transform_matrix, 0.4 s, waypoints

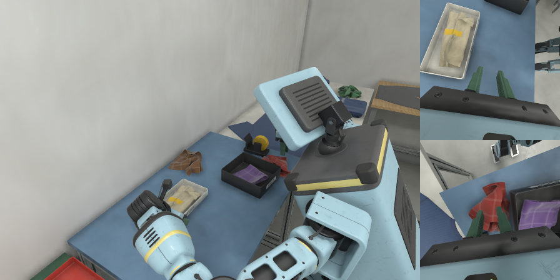R 350 -290 108, -9 2 -100, 9 100 1, 28. L 479 340 140, 0 -64 -76, -100 0 0, 32. Base. Camera 37 838 821, 47 -72 -50, -84 -54 -1
right matrix: -0.991 0.092 -0.093 0.350 0.091 0.996 0.015 -0.290 0.094 0.007 -0.996 0.108; gripper: 0.028
left matrix: 0.000 -1.000 -0.005 0.479 -0.764 0.003 -0.645 0.340 0.645 0.004 -0.764 0.140; gripper: 0.032
base: 0.000 0.000 0.000

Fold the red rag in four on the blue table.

right matrix: -0.969 0.217 -0.116 0.304 0.213 0.976 0.044 -0.304 0.123 0.018 -0.992 0.051
left matrix: 0.000 -1.000 -0.005 0.479 -0.765 0.003 -0.644 0.340 0.644 0.004 -0.765 0.140
